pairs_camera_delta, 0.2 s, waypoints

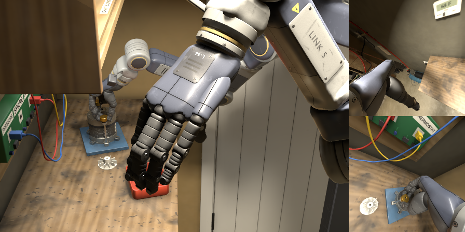R -211 1 1452, 1 88 48, -93 -17 33, 16, tips 14 31 124, 24 61 126, 6 61 125, -10 40 60, -21 40 54. L -6 45 592, -7 85 53, 66 -36 66, 96, tips 15 12 123, 21 -106 124, 4 -106 125, -13 -107 122, -28 -104 102. Base. Camera 1678, 0 -88 -48

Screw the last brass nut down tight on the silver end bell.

R: position x=-1 y=-1 z=-1 rotation rx=+0.6 ry=+23.7 rz=+13.0 grip=-15 thumb thumb_x=+3 thumb_y=+12 thumb_z=-3 index index_x=-1 index_y=-5 index_z=-2 middle middle_x=+0 middle_y=-4 middle_z=-2 ring ring_x=+0 ring_y=+0 ring_z=-2 little little_x=+0 little_y=+0 little_z=-1 | L: position x=+0 y=+0 z=+0 rotation rx=+0.1 ry=+0.0 rz=+0.0
